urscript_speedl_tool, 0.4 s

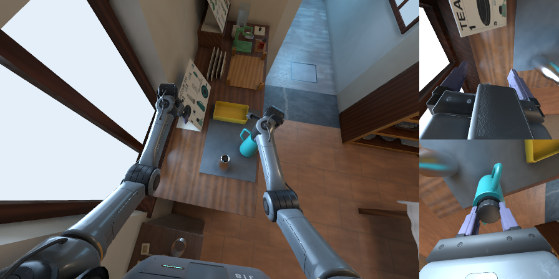R 266 770 325, 0 100 0, 35 0 94, 45. L -173 738 419, 0 100 0, 87 0 -49, 94. Base. Camera 1893, 0 93 36, 100 0 0

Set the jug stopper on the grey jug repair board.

speedl(in_tool([0.000, 0.001, -0.001, -0.02, 0.00, -1.97]), a=5) # right
rq_move(159) # right
speedl(in_tool([0.000, 0.000, 0.000, 0.00, 0.00, 0.00]), a=5) # left
rq_move(0) # left
set_base([0.000, 0.000, 0.000])
